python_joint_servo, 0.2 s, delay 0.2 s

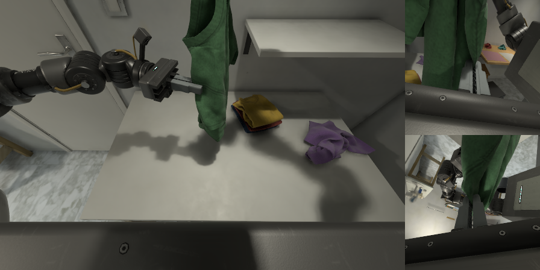R joints 136 25 -102 84 -40 68 51, 466 -36 524, -24 67 -71, -64 -66 -40, 4. L joints 91 43 -92 118 -1 34 -92, 415 11 356, -31 -95 -3, -95 31 0, 3. Torso joints 666. Base. Head 0 54. Camera 123 0 572, 58 0 -81, 0 -100 0
right.servo_j([2.381, 0.438, -1.785, 1.469, -0.699, 1.191, 0.896])
right.gripper.move(0.004)
left.servo_j([1.581, 0.757, -1.605, 2.052, -0.016, 0.595, -1.598])
left.gripper.move(0.003)
torso.move(0.666)
base.move(0.000, 0.000, 0.000)
head.move(0.000, 0.951)

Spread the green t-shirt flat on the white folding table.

right.servo_j([2.362, 0.551, -1.767, 1.579, -0.676, 1.109, 0.857])
right.gripper.move(0.001)
left.servo_j([1.764, 0.754, -1.629, 2.059, -0.142, 0.561, -1.504])
left.gripper.move(0.005)
head.move(-0.001, 0.949)
